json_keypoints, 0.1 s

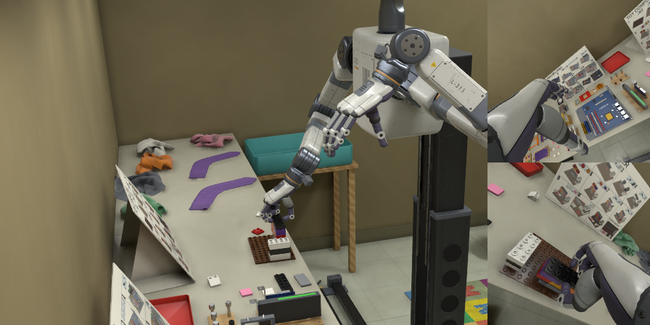R 357 -180 80, 0 0 -100, 100 -5 0, 19, tips 17 23 107, 17 69 108, 6 45 63, -10 43 56, -22 42 51. L 311 451 537, 0 0 -100, -100 0 0, 96, tips 15 12 123, 21 -106 124, 4 -106 125, -13 -107 122, -28 -104 102. Base. Camera 715 1605 948, -14 -93 -34, -98 17 -7
{"right": {"points": [356.8, -180.1, 200.2, 337.1, -179.2, 80.2, 376.1, -181.0, 80.2], "thumb": [16.7, 22.9, 107.3], "index": [17.3, 69.1, 108.1], "middle": [6.3, 44.7, 63.0], "ring": [-10.4, 42.5, 55.9], "little": [-22.0, 41.8, 51.1]}, "left": {"points": [310.6, 450.6, 656.8, 252.6, 450.6, 536.8, 368.6, 450.6, 536.8], "thumb": [15.0, 12.0, 123.1], "index": [21.1, -105.7, 124.2], "middle": [4.0, -106.2, 125.3], "ring": [-12.6, -106.9, 121.5], "little": [-28.1, -104.4, 102.2]}, "base": [0.0, 0.0, 0.000]}

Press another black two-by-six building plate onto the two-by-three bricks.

{"right": {"points": [356.6, -180.8, 209.1, 335.3, -179.9, 89.1, 377.8, -181.9, 89.1], "thumb": [16.8, 20.2, 107.8], "index": [17.2, 72.5, 108.1], "middle": [6.3, 44.1, 66.0], "ring": [-10.4, 41.5, 57.9], "little": [-21.5, 41.3, 52.0]}, "left": {"points": [310.5, 450.5, 656.9, 252.6, 450.6, 536.9, 368.6, 450.6, 537.0]}, "base": [0.0, -0.2, 0.000]}
